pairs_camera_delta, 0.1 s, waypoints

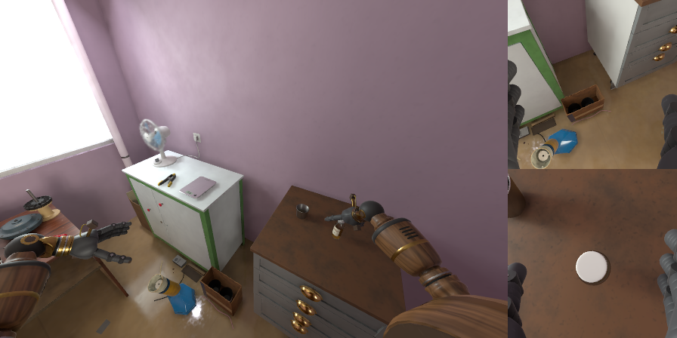R 427 244 841, 3 40 92, 100 2 -4, 126, tips 0 -73 145, 23 71 147, 0 71 147, -23 72 147. L -481 277 657, 66 24 71, 53 51 -67, 126, tips 0 76 145, 23 -74 147, 0 -74 147, -23 -74 147. Head -15 32. Camera 777, 0 -85 -52

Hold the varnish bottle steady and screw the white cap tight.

R: position x=+0 y=+1 z=+1 rotation rx=+0.9 ry=-0.5 rz=-0.3 grip=-17 thumb thumb_x=+0 thumb_y=+10 thumb_z=+0 index index_x=+0 index_y=-10 index_z=+0 middle middle_x=+0 middle_y=-9 middle_z=+0 ring ring_x=+0 ring_y=-10 ring_z=+0 | L: position x=+0 y=+0 z=+0
